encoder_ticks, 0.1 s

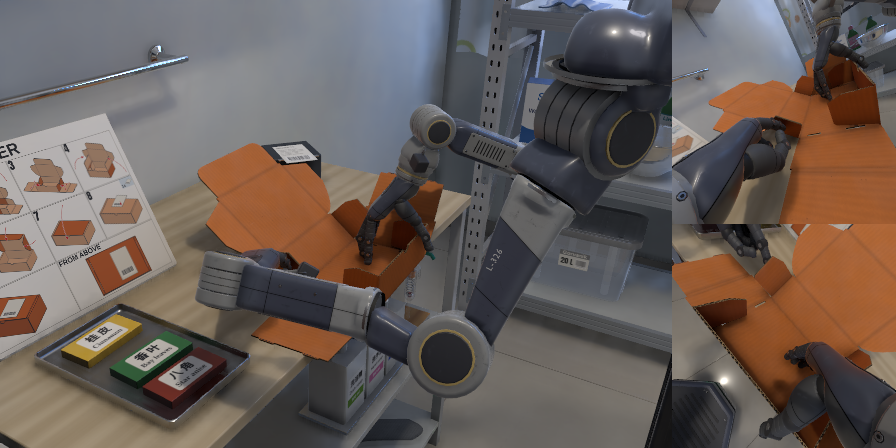R joints 27 29 -62 100 28 -92 24, 411 -40 798, -34 1 -94, 88 37 -32, 96, tips 16 -9 123, 21 106 124, 4 107 125, -12 107 122, -28 103 103. L joints 53 36 -49 66 86 -80 -72, 513 206 793, 4 -43 -90, -47 79 -39, 0, tips 32 -78 94, 30 -110 122, 5 -40 64, -10 -37 59, -22 -38 55. Torso joints 542. Base. Camera -22 971 1372, 44 -79 -43, -87 -50 2
2358,2381,1341,3188,2363,998,2321,96,16,-9,123,21,106,124,4,107,125,-12,107,122,-28,103,103,2651,2455,1487,2796,3032,1137,1230,0,32,-78,94,30,-110,122,5,-40,64,-10,-37,59,-22,-38,55,542,0,0,2048

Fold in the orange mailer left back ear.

2351,2387,1345,3170,2377,994,2319,96,16,-8,123,21,106,124,4,117,123,-12,107,122,-28,105,103,2655,2429,1465,2826,3045,1168,1150,0,32,-78,94,30,-111,122,5,-40,64,-10,-37,58,-22,-38,55,541,0,0,2048
